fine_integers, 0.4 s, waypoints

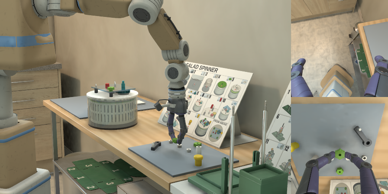R 154 -638 55, 0 0 -100, 66 75 0, 20, tips 0 -18 146, 0 19 146. L 419 271 251, 34 31 -89, 67 -74 0, 126, tips 0 95 133, 0 -94 134. Base. Camera -1197 -1069 500, 91 37 -21, 37 -93 -1
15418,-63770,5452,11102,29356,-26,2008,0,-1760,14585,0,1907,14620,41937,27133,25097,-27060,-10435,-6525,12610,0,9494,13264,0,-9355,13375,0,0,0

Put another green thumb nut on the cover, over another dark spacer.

20412,-58162,8590,907,31364,41,485,0,-884,14262,0,644,14197,41921,27170,25106,-27069,-10442,-6527,12610,0,9494,13267,0,-9464,13315,-3,-1,-1
